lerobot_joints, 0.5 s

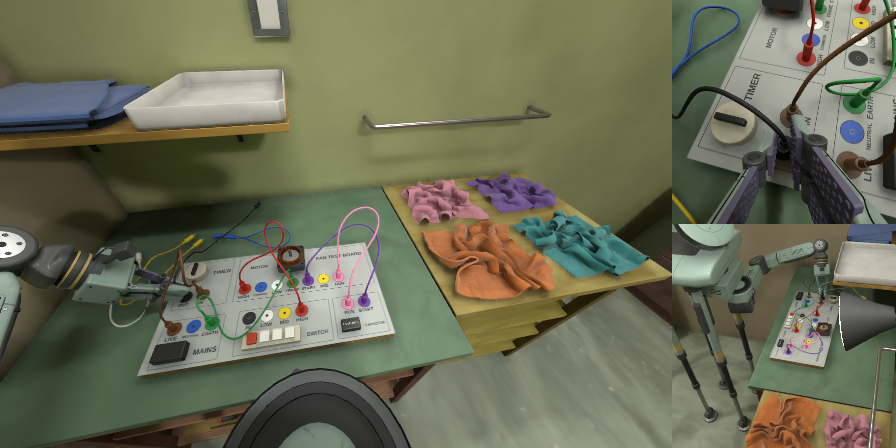R joints -101 81 73 97 59 100 75, 562 286 64, 14 -60 -79, -98 -22 -1, 12. Torso joints 558. Base. Camera 237 -15 513, 72 -13 -69, -18 -98 0
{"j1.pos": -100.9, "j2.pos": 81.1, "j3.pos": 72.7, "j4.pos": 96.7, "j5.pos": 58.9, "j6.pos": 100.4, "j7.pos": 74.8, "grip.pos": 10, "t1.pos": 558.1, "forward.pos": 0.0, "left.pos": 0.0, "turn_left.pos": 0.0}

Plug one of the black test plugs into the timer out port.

{"j1.pos": -101.2, "j2.pos": 79.9, "j3.pos": 74.1, "j4.pos": 96.9, "j5.pos": 60.5, "j6.pos": 99.8, "j7.pos": 75.6, "grip.pos": 6, "t1.pos": 557.6, "forward.pos": 0.0, "left.pos": -0.1, "turn_left.pos": 0.0}
